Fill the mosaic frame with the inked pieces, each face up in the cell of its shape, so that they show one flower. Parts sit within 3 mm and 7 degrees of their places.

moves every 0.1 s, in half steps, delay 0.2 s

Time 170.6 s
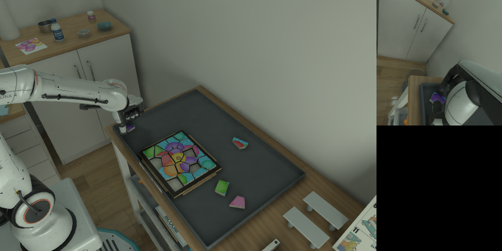C542 R430697463500600500498500600015t525541654i525593657m509562605r486557594l470555585e384578359

R503514497500506500500
R502512499t499503501i500496500
R500508500t500505501i501495500
Rt500504500i501495500
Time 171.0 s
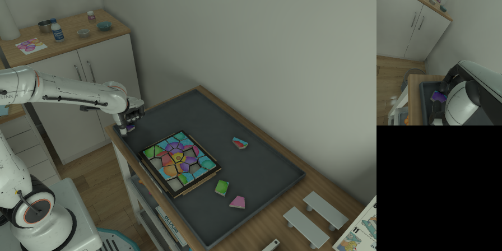C542 R431700462500600499502501600014t525541655i525592657m509562605r486557594l470555585e385578360

Rt500498499i500499499
R500500498t500501498i500497498m500500499r500500499l500501499
Rt500504498i500495498m500500496r500500496l500501497
Rt501506498i501494498m500499495l501500496
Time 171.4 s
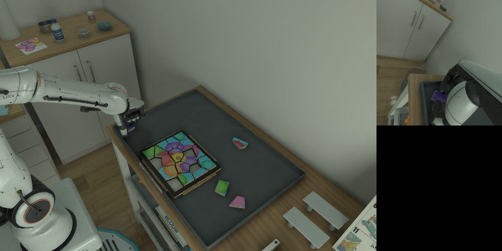C542 R430700462500600499502501600012t524542654i525589656m509562605r486557594l470555584e385578360

Rm500500495r500500496l501501496
Rt501507498i501494498m500500495r500500496l501501496
Rm500500496r500500496l501501497
Rm500500496r499501496l500501497
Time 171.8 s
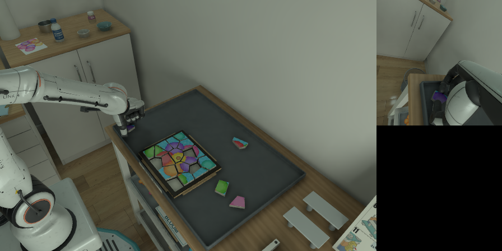C542 R430700462500600499502501600011t524542655i525588657m509562599r486557588l470557579e385578360

R500498498m500500496r499501496l500501497
R500496498m500500496r500501496l500501497
R500490498i501493497m500500496r500501496l500501497
R500482498
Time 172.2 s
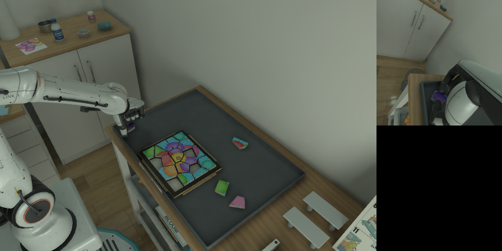C542 R431700462500600499502501600011t525543655i525589657m509562592r486558582l470558575e385578360

R501474496500504500500m500502498r499502498l500501498
R505466495500506500500
R518470486500518500500
R535480473500536500500m500501499r500502499
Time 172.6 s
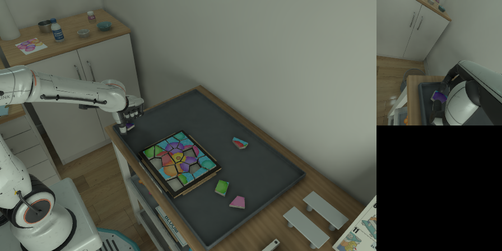C542 R431695462500600500504500600012t525543655i525589657m509563590r486559580l469559572e382578357

R544490463500546500500
R546496462500548500500
R546500464499546498500
R543500465499544498500
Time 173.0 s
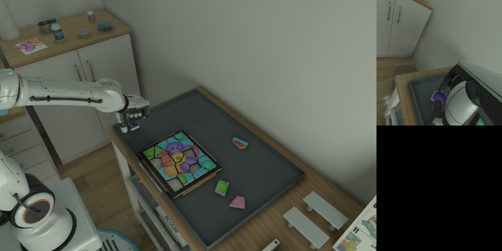C542 R439692455499600500534500594012t525543655i525589657m509564589r486561579l469559572e377578351

R543500467499542498500
R540500469499542498500
R540500469499542498500
R543500467499542498500
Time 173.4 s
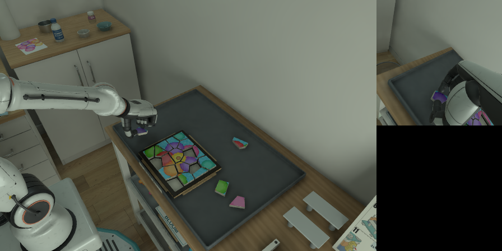C542 R449692448499600501565500576012t525543655i525589657m509564589r486561579l469559572e375579348

R546500464499544498500
R548500462497548497500
R555498458497554497500
R561498453497562497500
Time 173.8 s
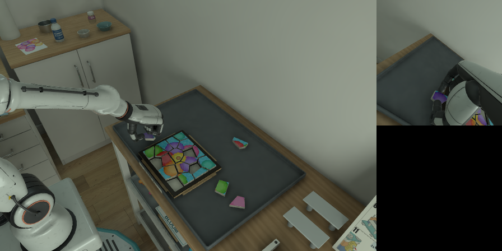C542 R459693440499600501587501549012t525543655i525589657m509564589r486561579l469559572e375579348

R568500446498570500500
R578498440499580498500
R584500434497586497500
R586500432494588499500
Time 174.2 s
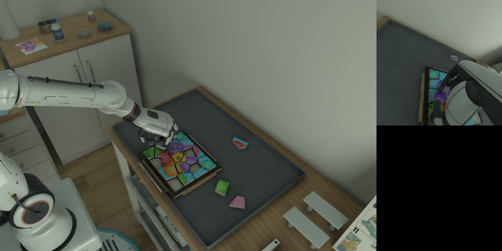C542 R472692430499600502600501503012t525543655i525589657m509564589r486561579l469559572e380578354

R586502432496590499500
R584502434496588499500
R576504440494578499500
R558508454494562499500
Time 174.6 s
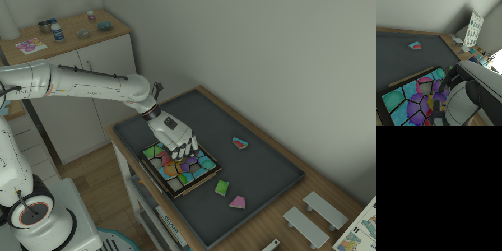C542 R490692415499600502581502441012t525543655i525589657m509564589r486561579l469559572e394579367

R538510468496542499500
R516510483498520500500
R504508493
hold
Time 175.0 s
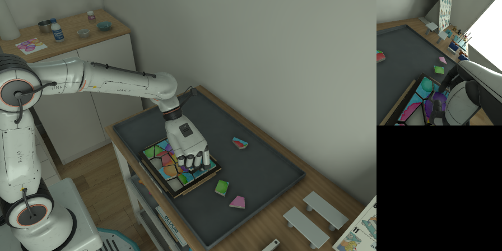C542 R500694408499600500558501418012t525543655i525589657m509564589r486561579l469559572e404582374

hold
Rt499506498
hold
R500502500
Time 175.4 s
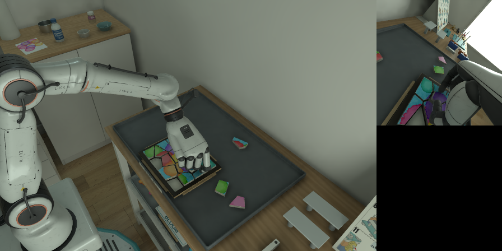C542 R500695408500600500558500418012t524542655i525588657m509564589r486561579l469559572e405583375

R500504500
R498506500
R499508498
R500508498
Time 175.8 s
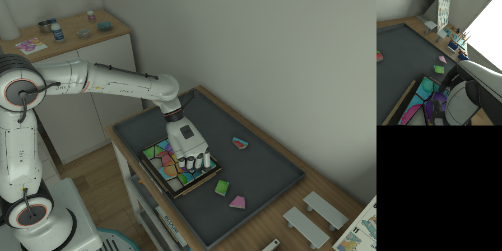C542 R500696408500600500557500418013t523542655i525588657m509564589r486561579l469559572e405583375

R500504498
R498502500t501504498i501496498
R498502500t500501500i500499500
Rt500499500i500501500
